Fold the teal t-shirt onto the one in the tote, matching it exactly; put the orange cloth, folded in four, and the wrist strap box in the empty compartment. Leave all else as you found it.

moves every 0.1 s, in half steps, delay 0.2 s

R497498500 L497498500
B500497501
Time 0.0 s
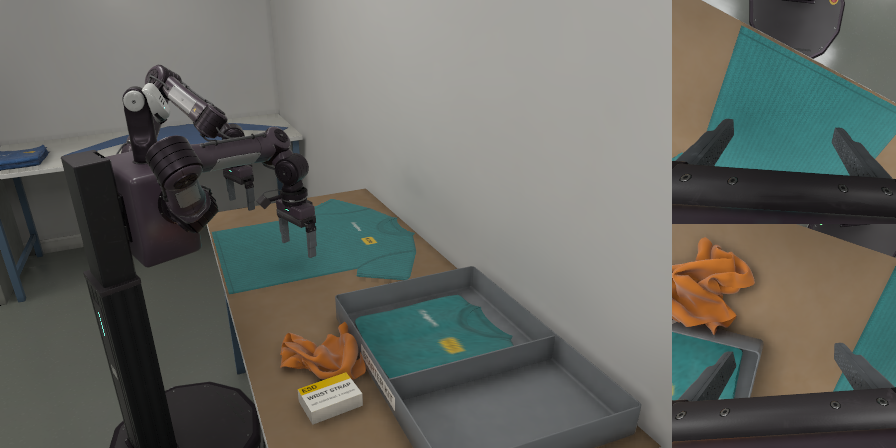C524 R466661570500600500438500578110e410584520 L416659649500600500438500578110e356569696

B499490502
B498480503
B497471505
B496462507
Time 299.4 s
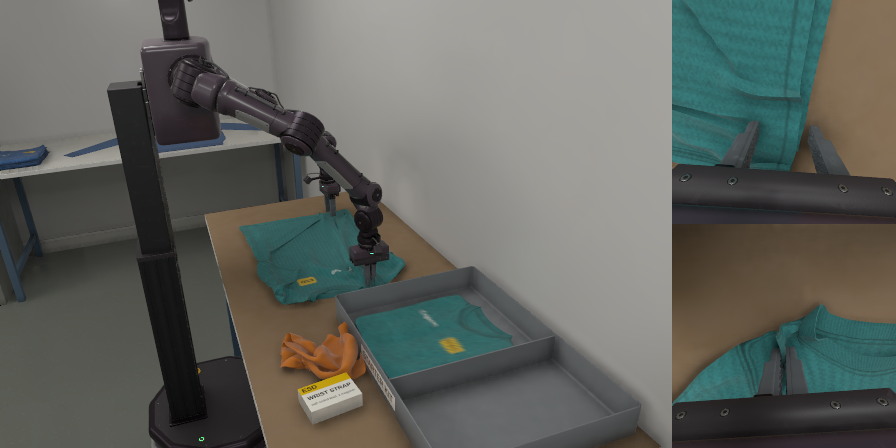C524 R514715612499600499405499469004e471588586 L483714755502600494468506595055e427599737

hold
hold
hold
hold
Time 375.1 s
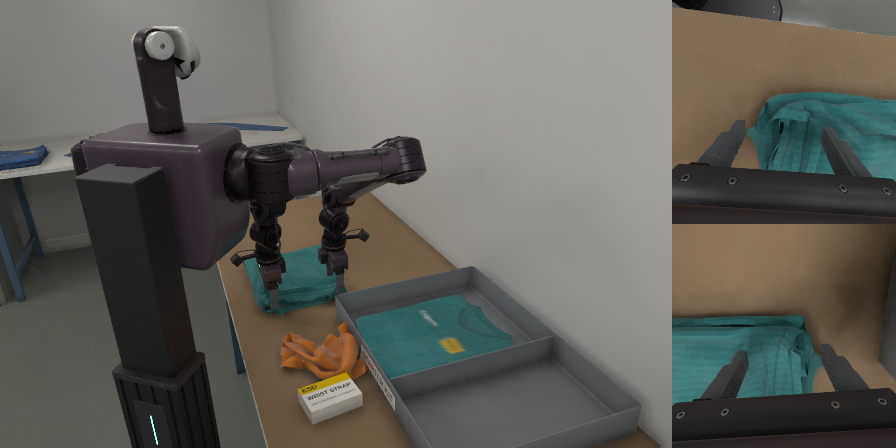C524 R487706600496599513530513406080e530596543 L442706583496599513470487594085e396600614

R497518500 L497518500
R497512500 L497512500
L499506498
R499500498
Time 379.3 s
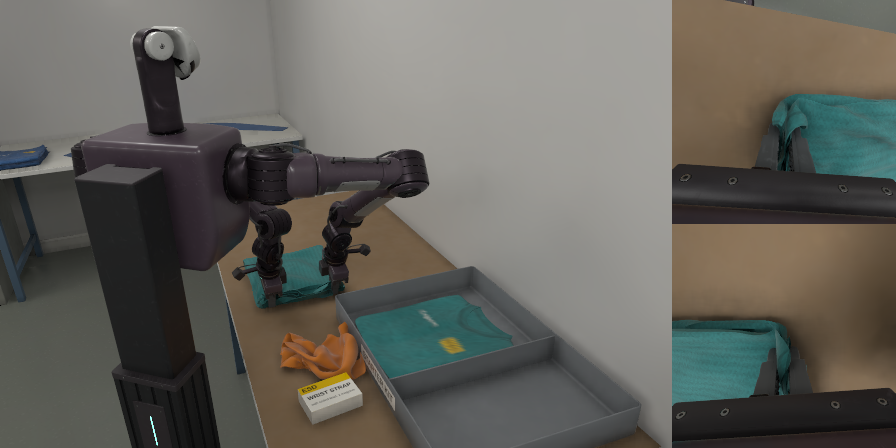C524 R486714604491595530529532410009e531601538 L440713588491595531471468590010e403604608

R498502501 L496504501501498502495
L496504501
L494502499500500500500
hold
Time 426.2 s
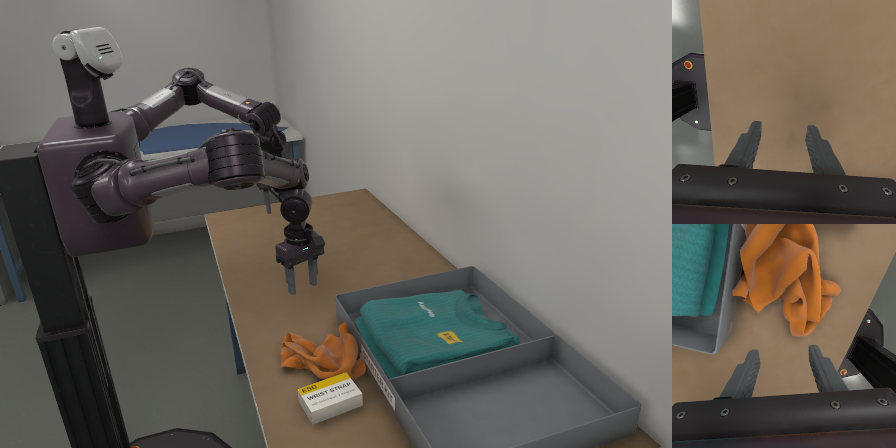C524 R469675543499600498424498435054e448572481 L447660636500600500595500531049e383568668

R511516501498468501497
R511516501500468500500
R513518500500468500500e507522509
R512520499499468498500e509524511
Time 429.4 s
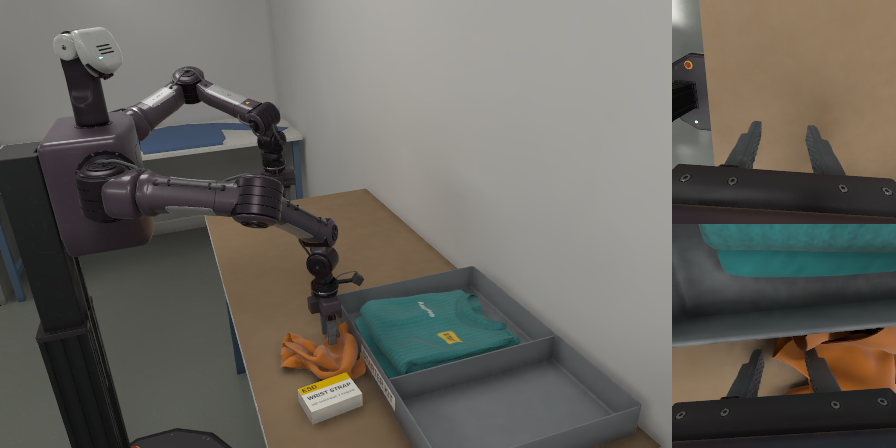C524 R483713543502600494531494405045e453597496 L447660636500600500595500531049e383567668

hold
R497500500
R499502498
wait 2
R496500498500500500493
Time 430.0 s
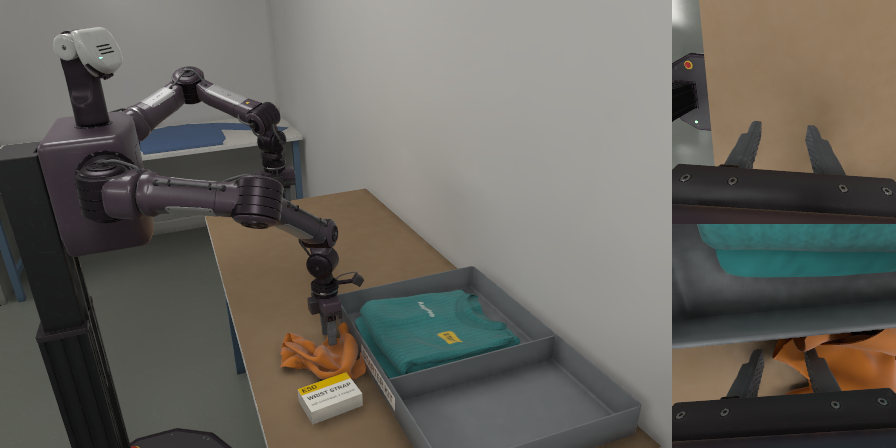C524 R483714543502600494531493405045e453598496 L446660636500600500595500531049e383567668

hold
R499500496499500498487
R501498494
R499498496500500500490
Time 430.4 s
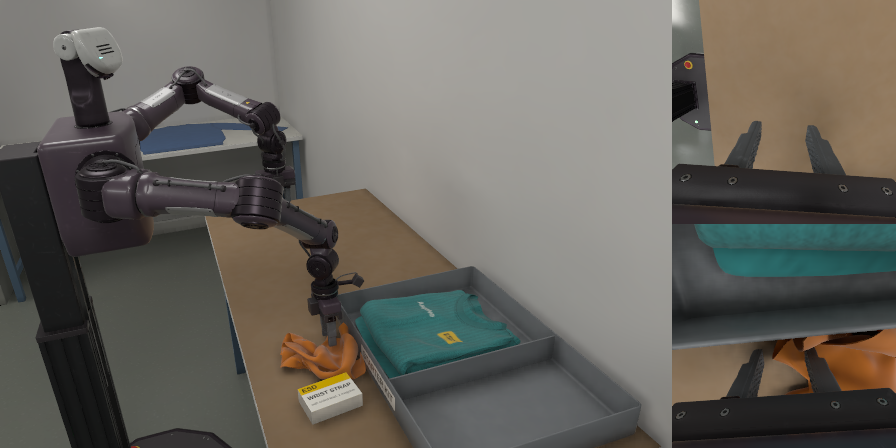C524 R483714543502600494531493405042e453598496 L446660636500600500595500531049e383567668

R499498496497500500500
R499500496497500500490
R499502496499500498490
R499504493497500500496
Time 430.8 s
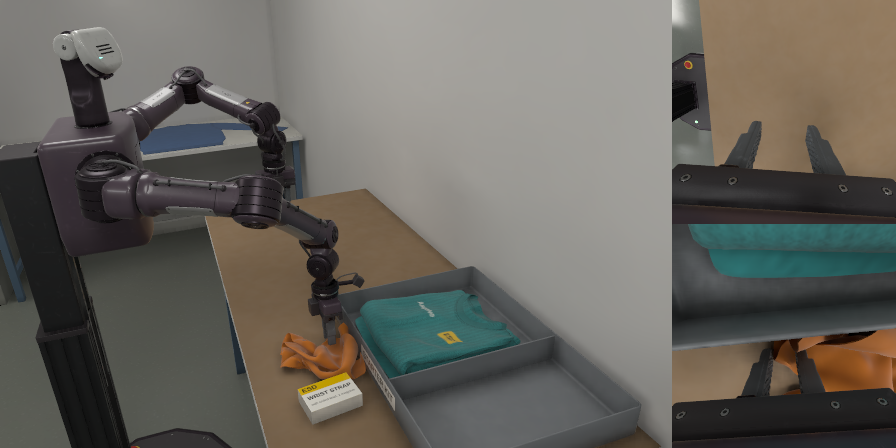C524 R484714542503600492531492405018e453598496 L447660636500600500595500531049e383567668

R499504493496500498500
R498502494496500498496
R497502492496500498500
R499504496496500498495
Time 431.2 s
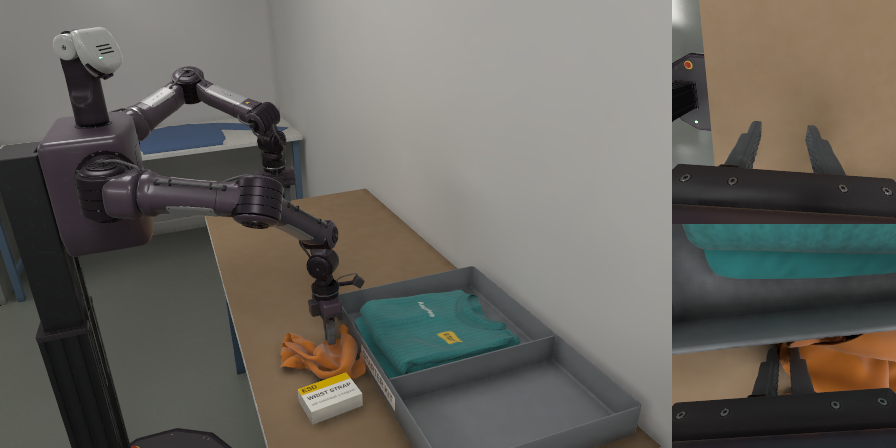C524 R484715541504599490531489406006e453598497 L446660636500600500595500531049e383567668

R498502494494500499500
R498502494494500499500
hold
hold
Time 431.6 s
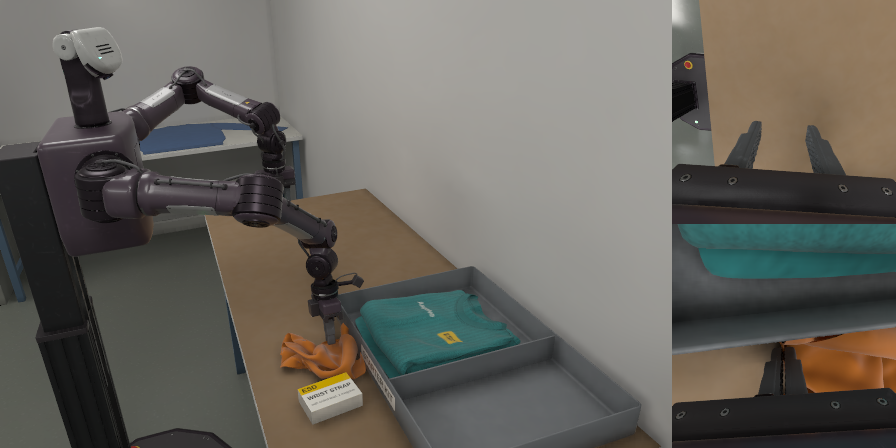C524 R484715541505599487531486406003e453598499 L446660636500600500595500531049e383567668

hold
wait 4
R496492498 L497498500
R493482501 L496498501502498499500
R492468506 L495498504
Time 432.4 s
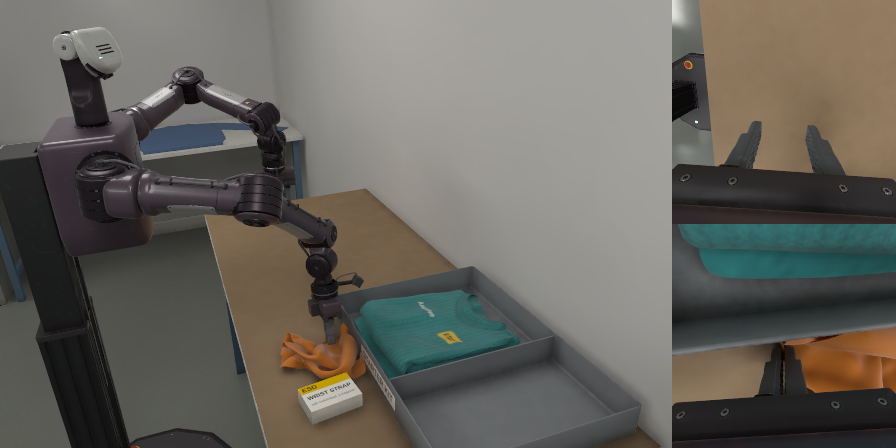C524 R484715541505599486531485406003e453598500 L446660636500600500595500531049e383567668

R490454510503502500500 L495498506
R488444514506506501500 L493498511497500500500
R485438517508510501500 L493498511496500498500
R482434516510510500500 L493496513496500498500
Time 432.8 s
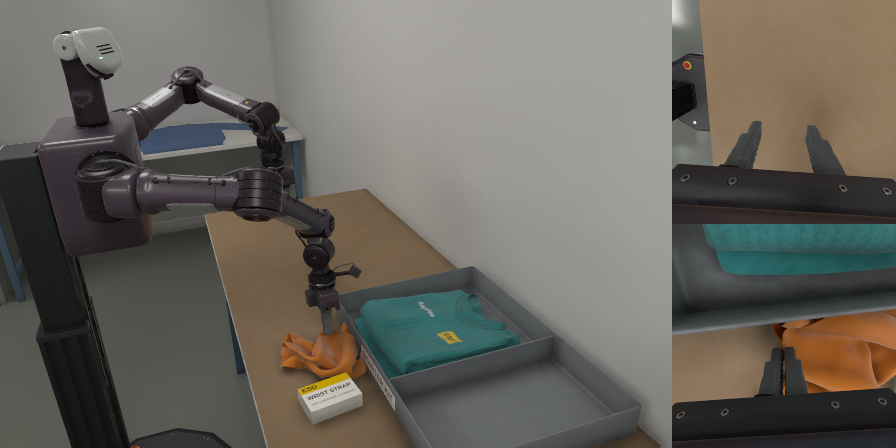C524 R483707542505599487530486406003e454595497 L446660637500600500595500532049e382567668

R484432515510510500500 L493494513496500498500
R484434515510510500500 L492492516496500498500
R485436517509512498500 L492490516496500498500
R486436518509512498500e495470486 L494490518496500498500
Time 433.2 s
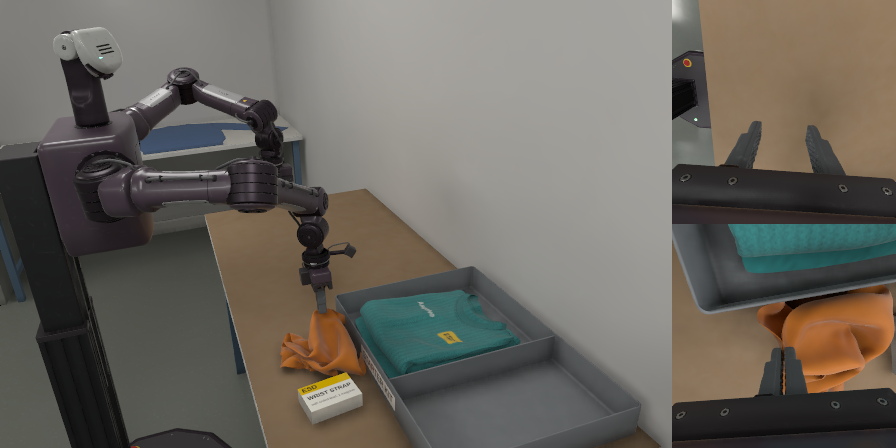C524 R479692546504600494522494403003e453588490 L445660641501600497595500532049e379568671

R489436521510510500500 L492492519496500498500
R490438523510512500500 L490492520496500498500
R490440526510514500500 L491492517496500498500
R491440530510514500500 L492490519496500498500
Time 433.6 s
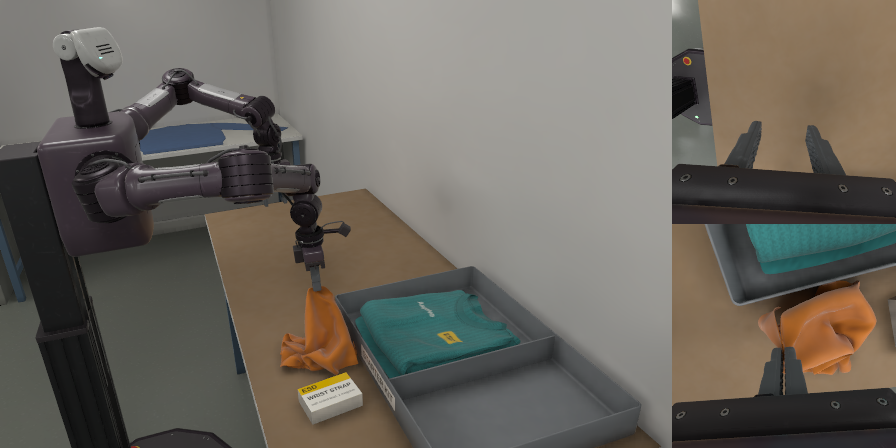C524 R477678551505600501514501401003e451581485 L443658645503600493595499532049e374569673

R492440532512514499500 L492490522494500499500
R493440533512514499500 L493490523494500499500
R494440535512514499500e496476508 L493488523496500498500
R492442539512514499500e495464516 L492488526496500498500
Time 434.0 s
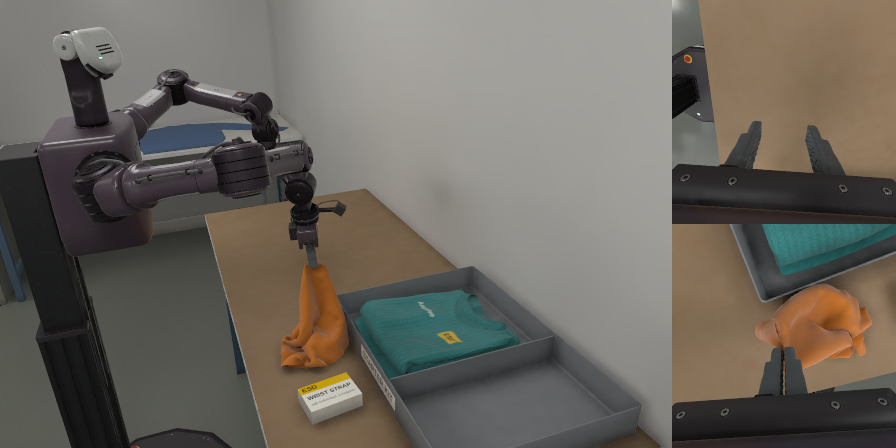C524 R475665558507599509503509400003e450577483 L442656650504599489595500532049e370569676

R492442539512514499500e495466516 L492488526496500498500
R492442539512514499500e497476515 L494486525496500498500
R494442541512514499500e498482517 L494486525494500499500
R495442539512514499500e498482517 L494486525494500499500
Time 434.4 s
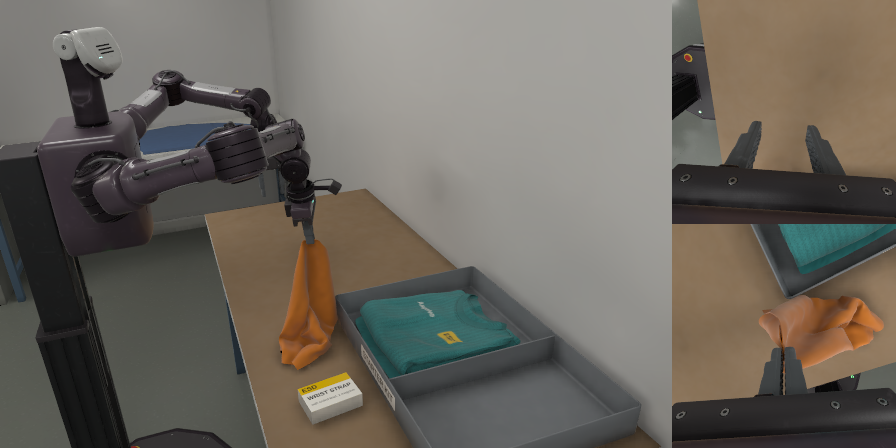C524 R474652567509598516493517402003e449570485 L441654656505599486595500531049e365570677

R495444539512514499500 L494488525496500498500
R494444541512514499500 L494488525495500496500
R494444538513516500500 L492486526493500498500
R494442538513516500500 L493486523493500498500
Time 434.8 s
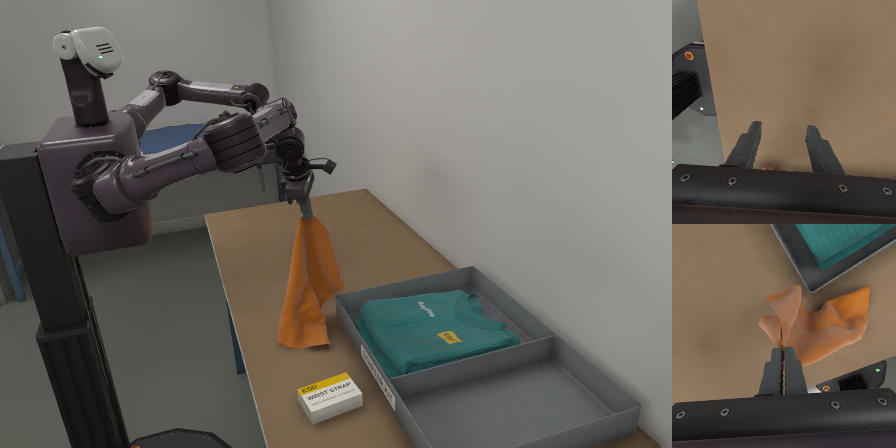C524 R473640576512596523482525405003e448566487 L440651662506598482595500531049e362570678

R495442539513518500500 L494486522493500498500
R498444540514518502500 L493486523493500498500
R498444540514518502500 L494484525493500498500
R496444541516518501500 L493484523493500498500
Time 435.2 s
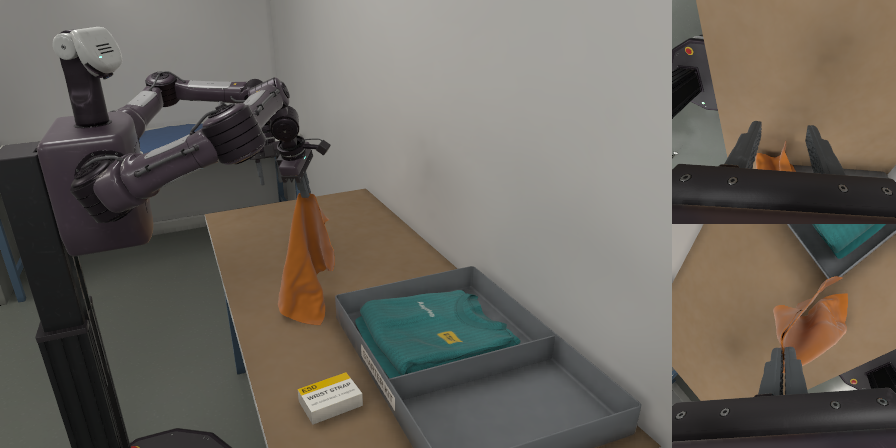C524 R472627586516594531470534411003e447563491 L439648668508597476595500531049e359571679

R496444541514518499500 L493486523492500496500
R499444541514518499500e492480529 L493486523492500496500
R499446541514518502500 L494484525493500498500
R498452537513516500500 L494484522493500498500e509490495
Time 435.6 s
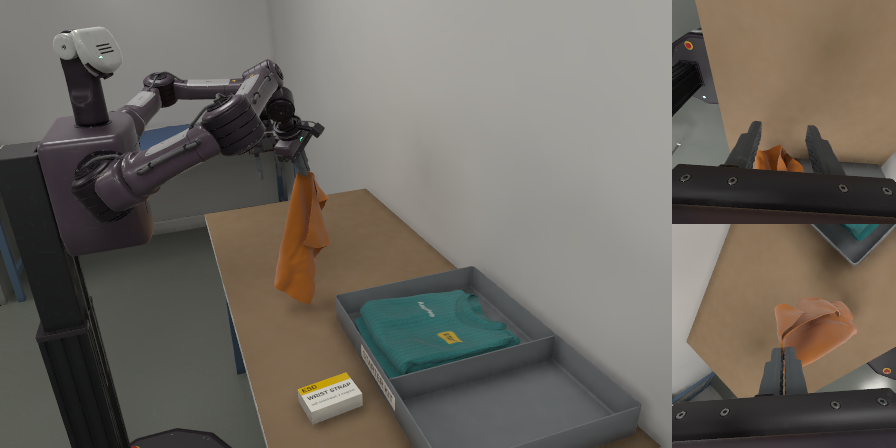C524 R472615595520590538458543420003e447560495 L438645674510595470595499531049e357571680

R498460530510512500500 L497486515
R499470521508510501500 L496490511496500498500
R500478513507508499500 L495494506
R499488506504504499500 L497496502
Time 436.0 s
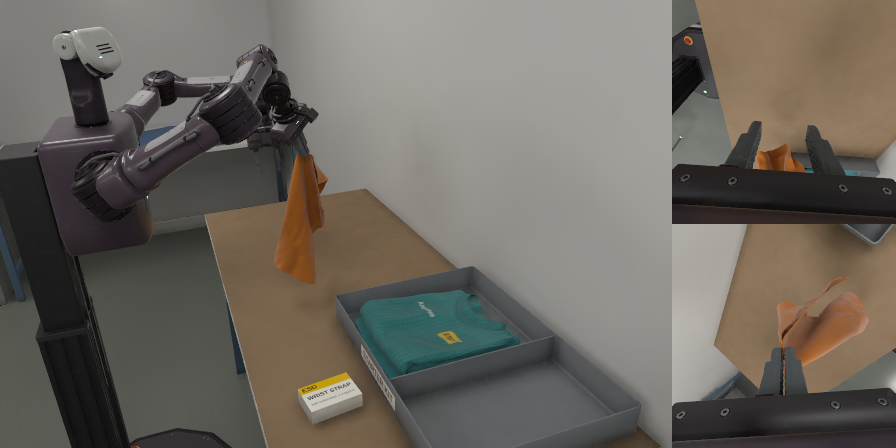C524 R472606604524587543450549429003e445556500 L437643679512593466595499531049e357570680

hold
R498498497
hold
hold
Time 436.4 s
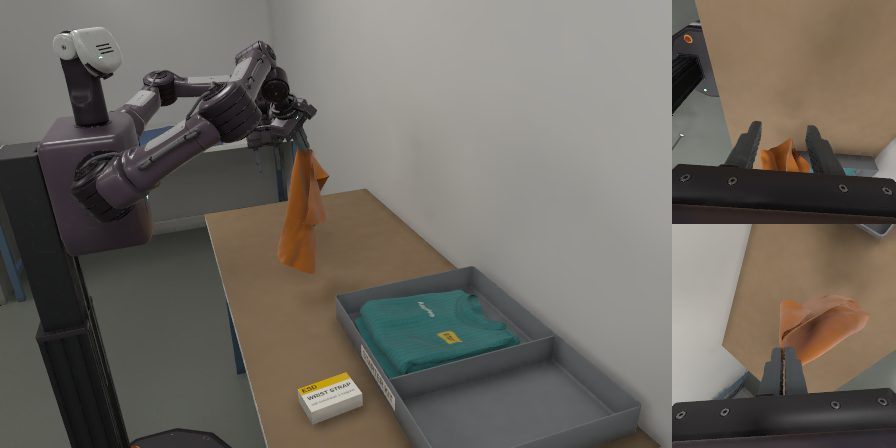C524 R472603605525586544448551431003e445555502 L437642680512593465595499531049e357570680

hold
hold
L498498494
R498500494
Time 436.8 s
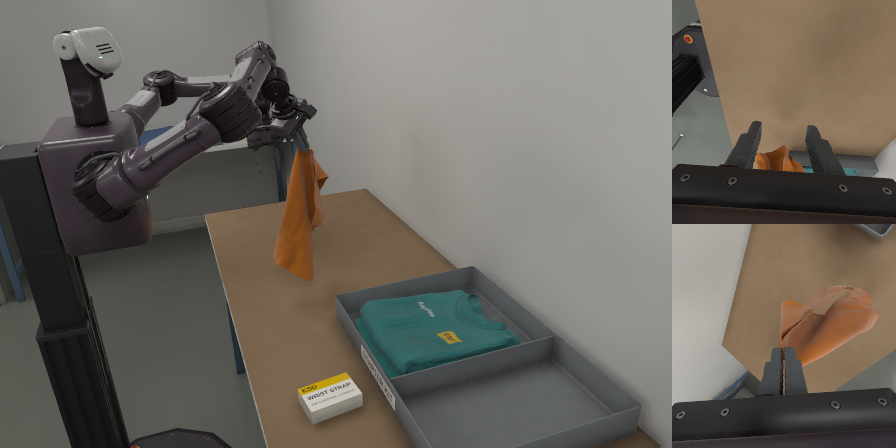C524 R472603605525586544448551431003e445555502 L437642680512593465595499531049e357570679

hold
hold
hold
hold
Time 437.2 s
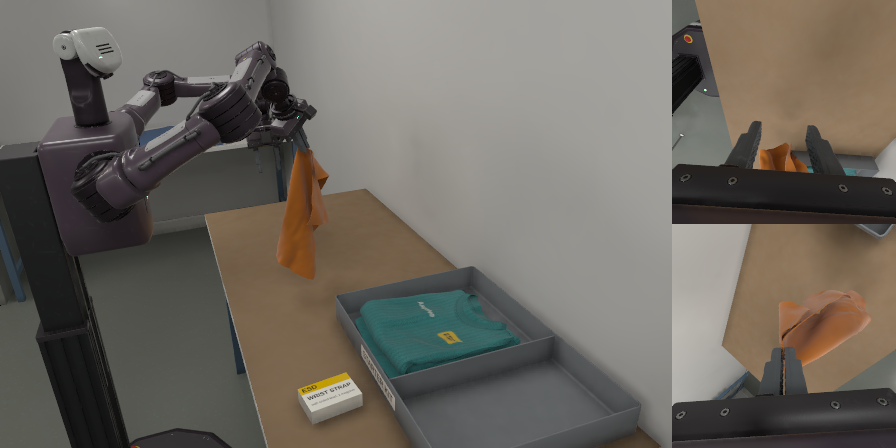C524 R472604605525586544448551431003e445555501 L437642680512593465595499531049e357570680

hold
hold
hold
hold
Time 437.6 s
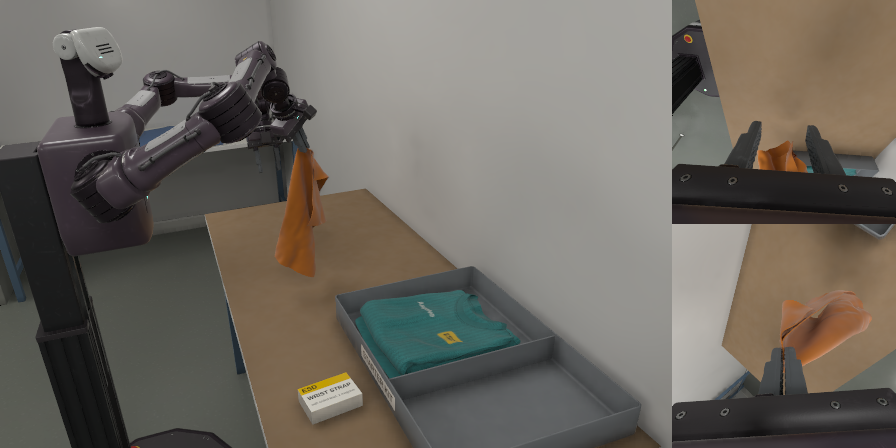C524 R472604605525586544448551431003e445555501 L437642680512593465595499531049e357570680

hold
hold
hold
hold
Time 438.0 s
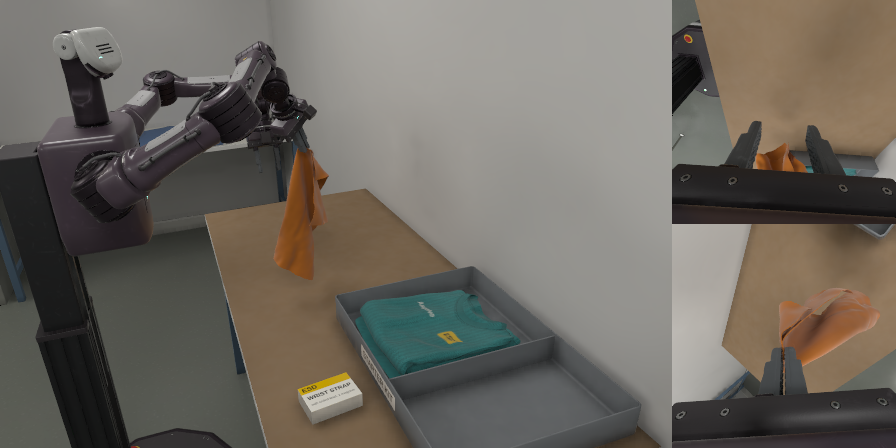C524 R472604605525586544448551431003e445555501 L437642680512593465595499531049e357570680

hold
hold
hold
hold
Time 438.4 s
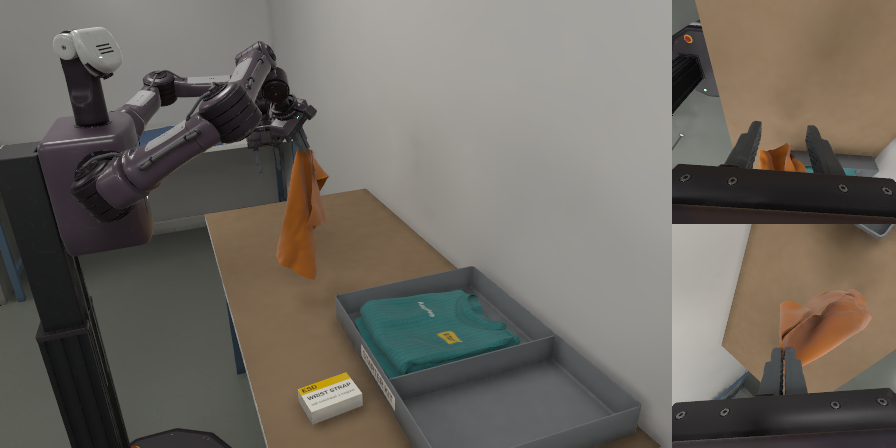C524 R472604605525586544448551431003e445555501 L437642680512593465595499531049e357570680

hold
hold
hold
hold
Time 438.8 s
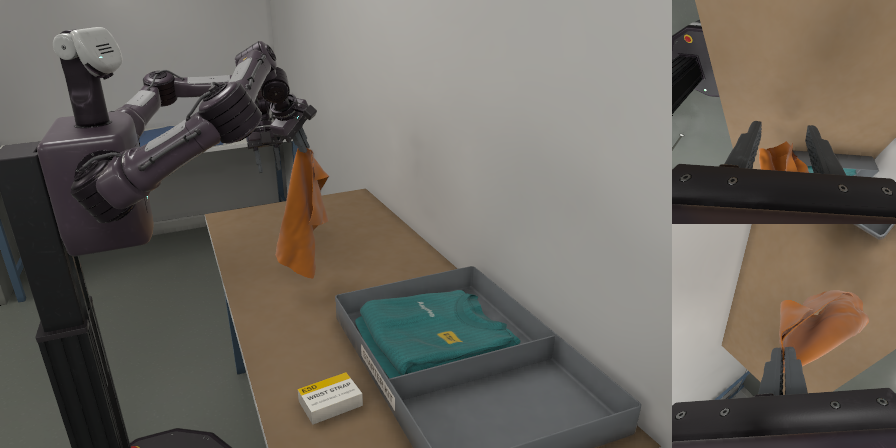C524 R472604605525586544448551431003e445555501 L437642680512593465595499531049e357570680

hold
hold
hold
hold
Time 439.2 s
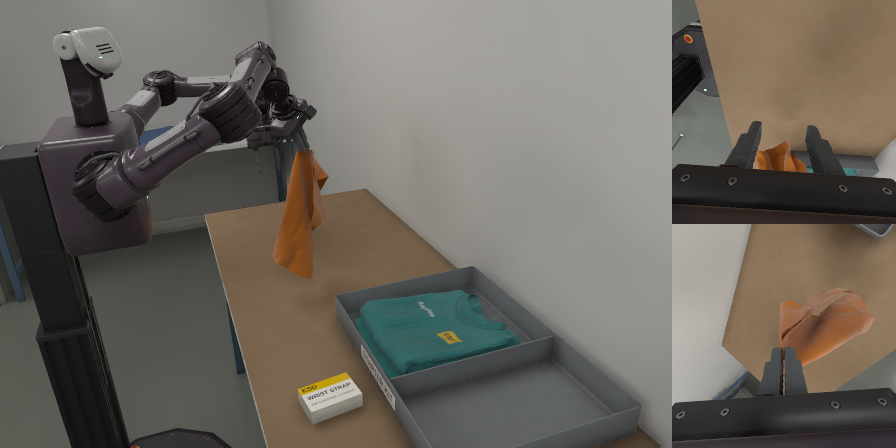C524 R472604605525586544448551431003e445555501 L437642680512593465595499531049e357570680

hold
hold
hold
hold
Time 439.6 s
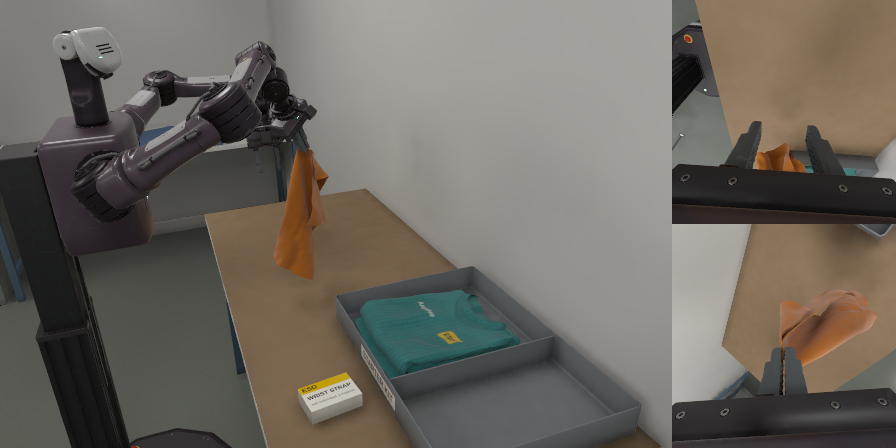C524 R472604605525586544448551431003e445555501 L437642680512593465595499531049e357570680

hold
hold
hold
hold
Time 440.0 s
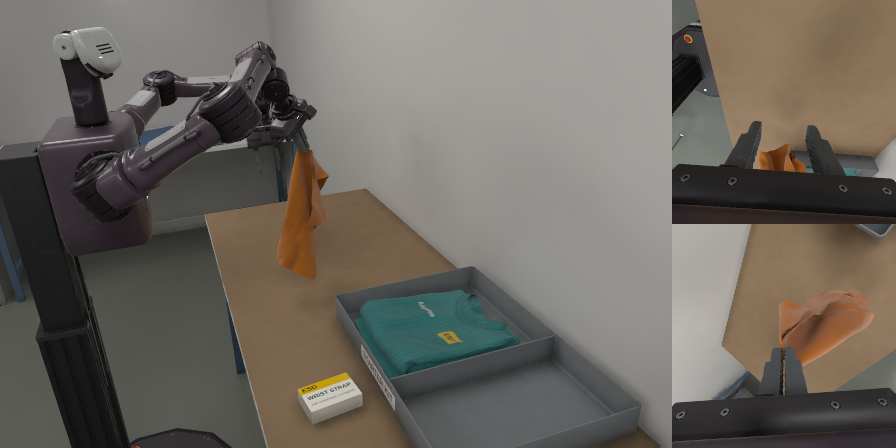C524 R472604605525586544448551431003e445555501 L437642680512593465595499531049e357570680

hold
hold
hold
hold
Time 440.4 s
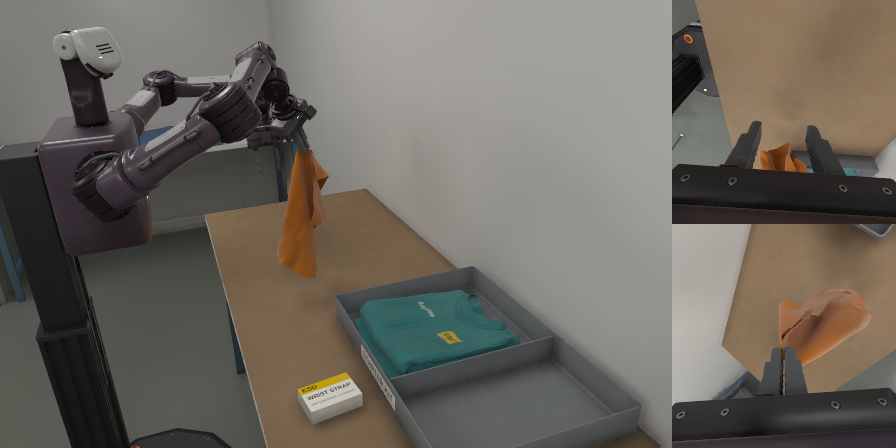C524 R472604605525586544448551431003e445555501 L437642680512593465595499531049e357570680

hold
hold
hold
hold
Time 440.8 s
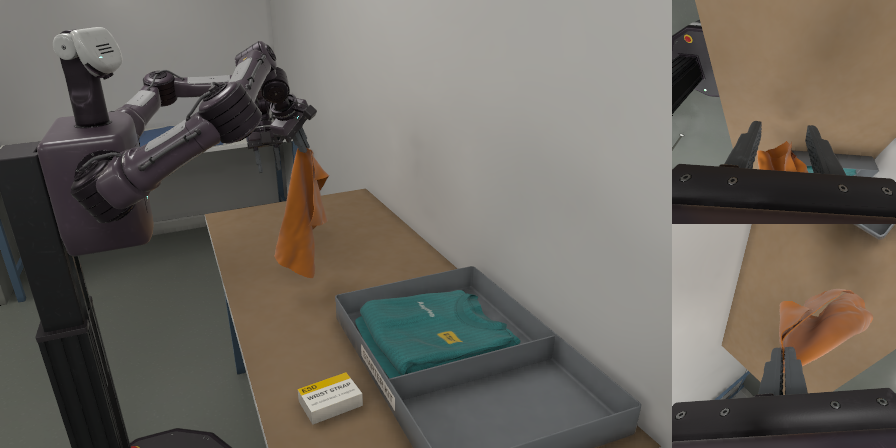C524 R472604605525586544448551431003e445555501 L437642680512593465595499531049e357570680

hold
hold
hold
hold
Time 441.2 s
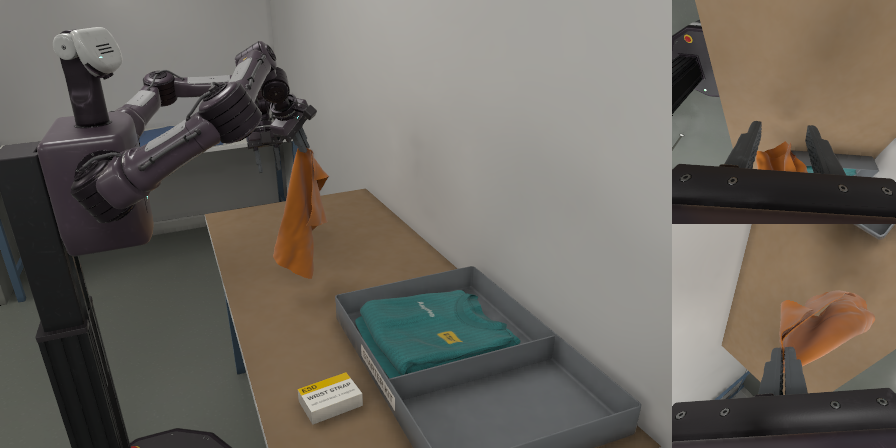C524 R472604605525586544448551431003e445555501 L437642680512593465595499531049e357570680

hold
hold
hold
hold
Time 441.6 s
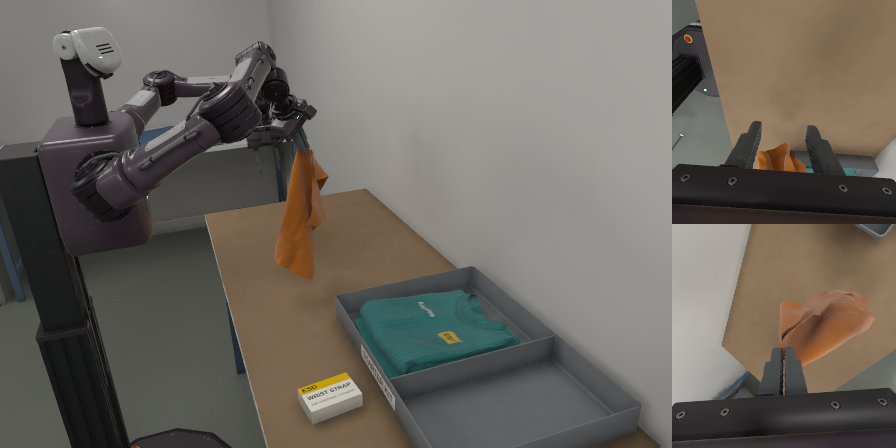C524 R472604605525586544448551431003e445555501 L437642680512593465595499531049e357570680

hold
hold
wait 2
B501502500
B503508500
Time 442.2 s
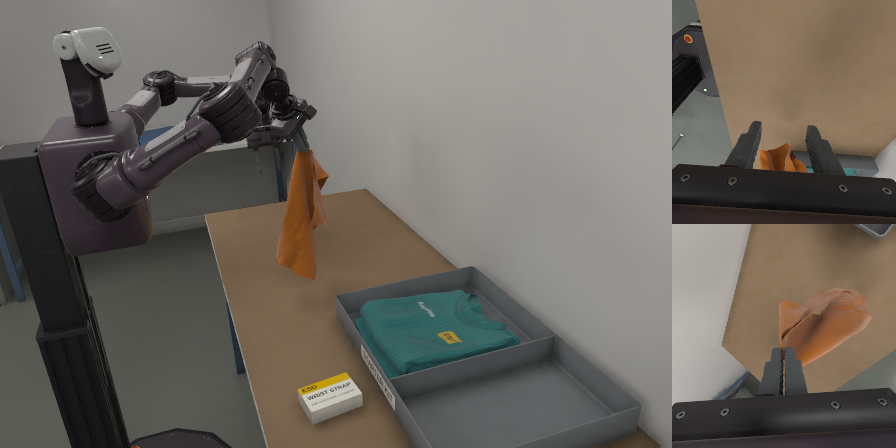C524 R472604605525586544448551431003e445555501 L437642680512593465595499531049e357570680

B507518500
B511527500
B514536500
R497500510 B517543501
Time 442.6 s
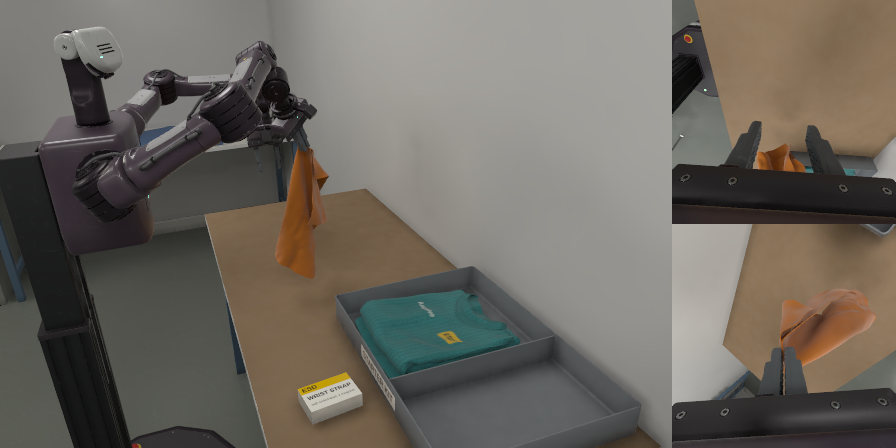C524 R473603607525586545448551432003e445555506 L437642682512593465595499531049e358570683

B519549501
B520551500
B521553500
L498496494500500500500 B521552500
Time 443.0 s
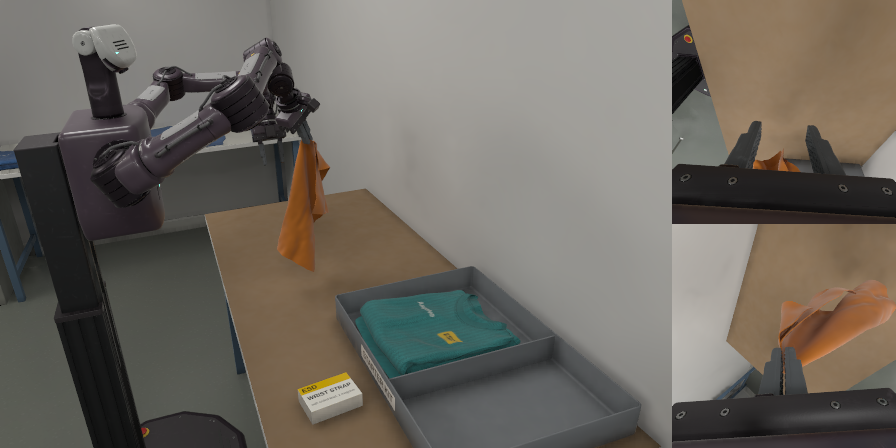C524 R474604629525586544448551431003e446555526 L438642704512593465595500532049e359570703

B519550500
B518546500
B516541500
B513534501
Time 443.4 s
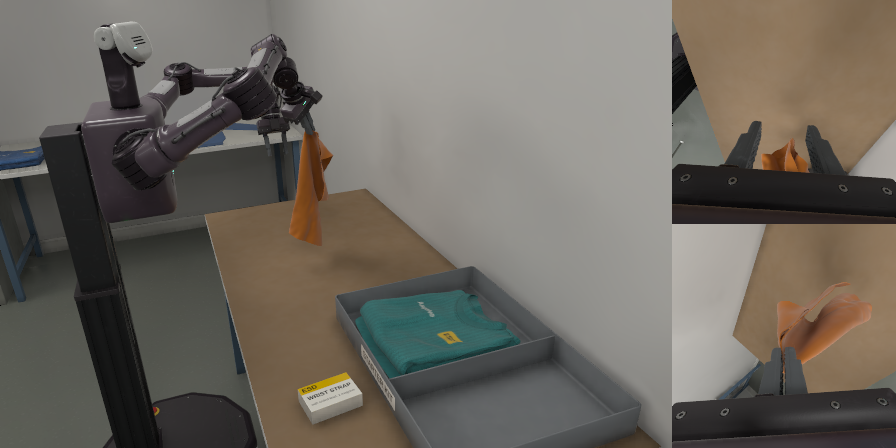C524 R475604654525586544448550431003e447555550 L440643729512593465595500532049e360570728

B510525501
B506515500
B502506499
hold
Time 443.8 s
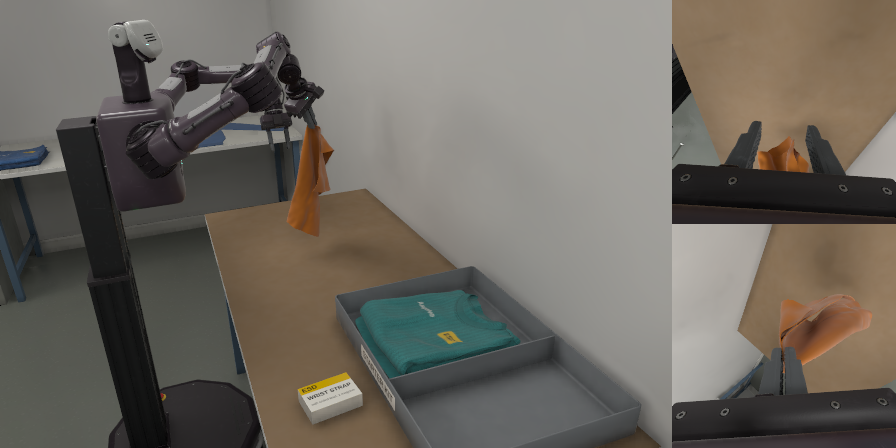C524 R476604671525586544448550431003e449555566 L440643746512593464595500532049e361570744

hold
hold
hold
hold
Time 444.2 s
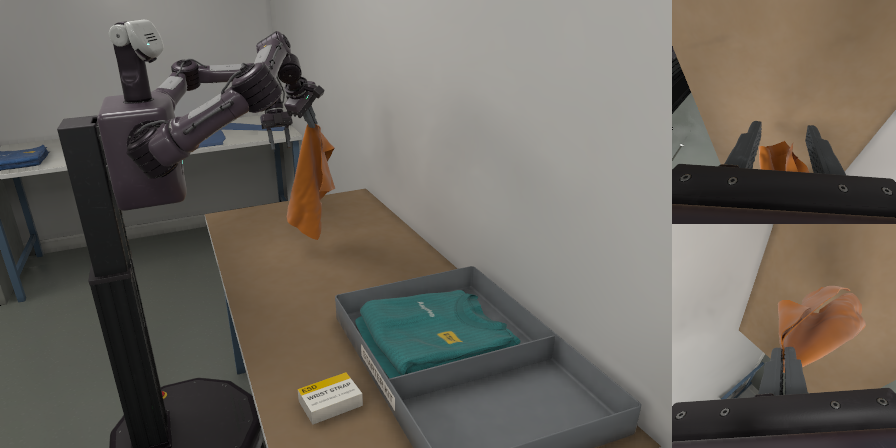C524 R476603671525586545448551432003e448555567 L441642745512593465595499531049e361570746

hold
hold
hold
hold
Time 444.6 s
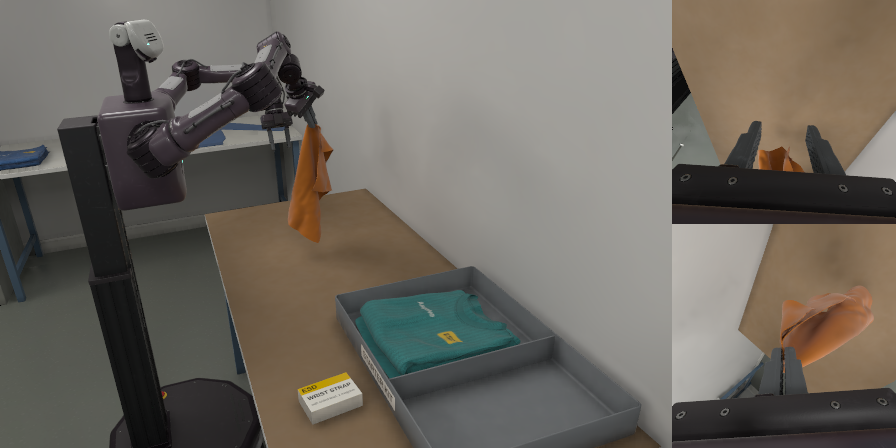C524 R476604672525586544448550431003e448555568 L441643747512593465595500532049e361570746

hold
hold
hold
hold
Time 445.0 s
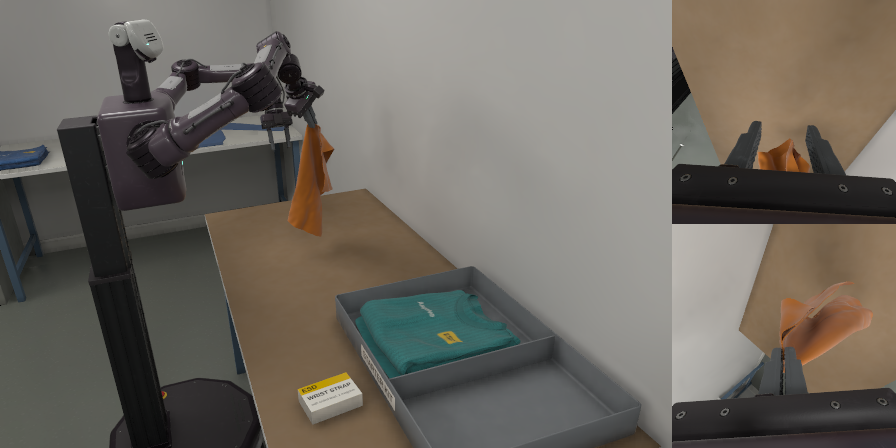C524 R476603672525586545448551431003e448555568 L441642746512593465595500532049e361570746

hold
hold
hold
hold
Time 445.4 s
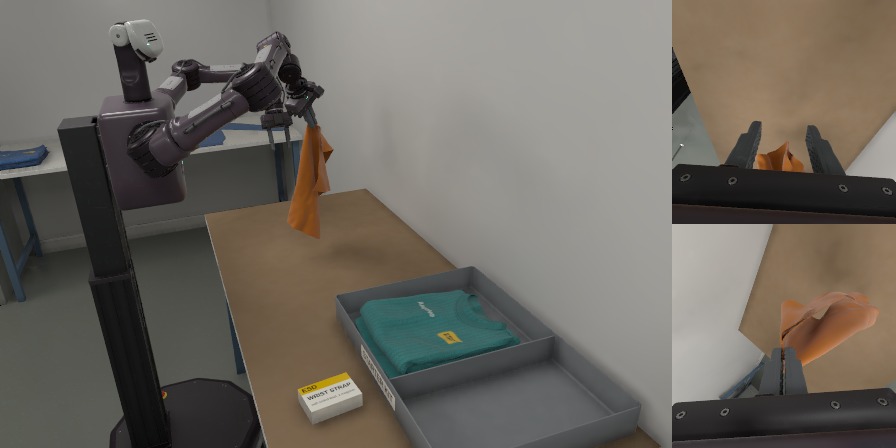C524 R476604672525586544448551431003e448555568 L441642746512593465595500532049e361570746

hold
hold
hold
hold
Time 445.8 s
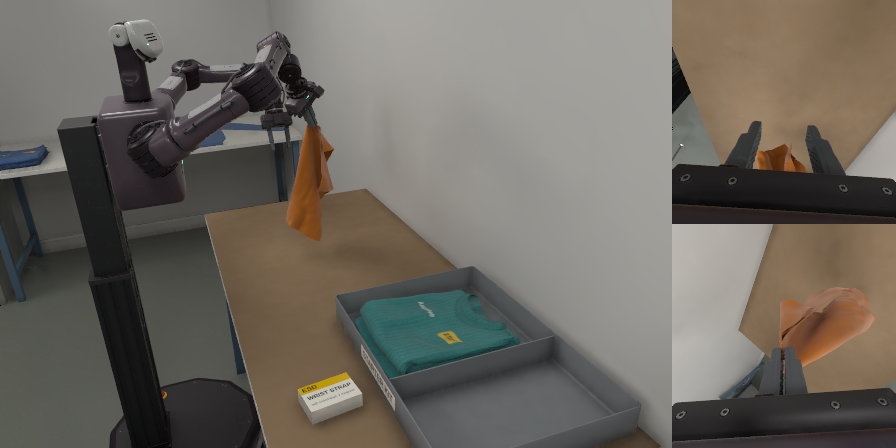C524 R476604672525586544448551431003e448555568 L441642746512593465595500532049e361570746

hold
hold
hold
hold
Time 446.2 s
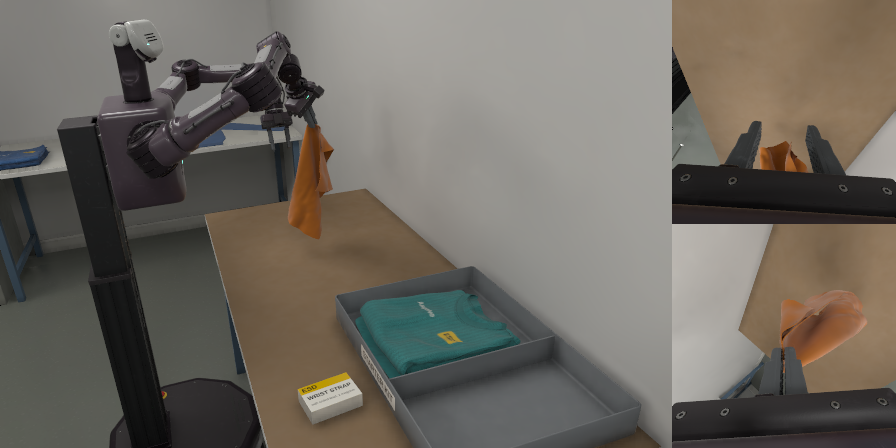C524 R476604672525586544448551431003e448555568 L441642746512593465595500532049e361570746

hold
hold
hold
hold
